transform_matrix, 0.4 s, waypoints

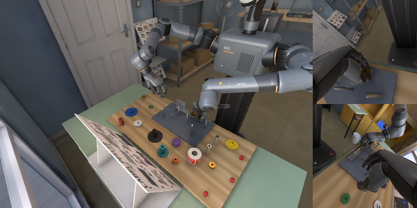R 527 -247 134, 0 0 -100, -15 99 0, 45, tips 17 16 124, 26 78 125, 6 78 124, -13 41 66. L 451 -2 48, 0 0 -100, 67 74 0, 22, tips 16 -27 123, 25 -66 125, 6 -65 125, -13 -40 67. Base. Camera 1032 287 662, -52 -57 -64, -70 71 -6
right matrix: -0.988 -0.154 0.003 0.527 -0.154 0.988 -0.002 -0.247 -0.003 -0.003 -1.000 0.134; gripper: 0.045; thumb: 0.017 0.016 0.124; index: 0.026 0.078 0.125; middle: 0.006 0.078 0.124; ring: -0.013 0.041 0.066
left matrix: -0.741 0.671 0.000 0.451 0.671 0.741 -0.002 -0.002 -0.002 -0.001 -1.000 0.048; gripper: 0.022; thumb: 0.016 -0.027 0.123; index: 0.025 -0.066 0.125; middle: 0.006 -0.065 0.125; ring: -0.013 -0.040 0.067
base: 0.000 0.000 0.000

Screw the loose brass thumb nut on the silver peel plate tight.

right matrix: -0.988 -0.154 0.004 0.527 -0.154 0.988 -0.003 -0.246 -0.003 -0.003 -1.000 0.134; gripper: 0.046; index: 0.027 0.078 0.125; ring: -0.013 0.040 0.066
left matrix: -0.365 0.931 0.000 0.451 0.931 0.365 -0.003 -0.002 -0.003 -0.001 -1.000 0.048; gripper: 0.003; thumb: 0.019 -0.050 0.116; index: 0.024 -0.054 0.121; middle: 0.006 -0.054 0.120; ring: -0.013 -0.040 0.062
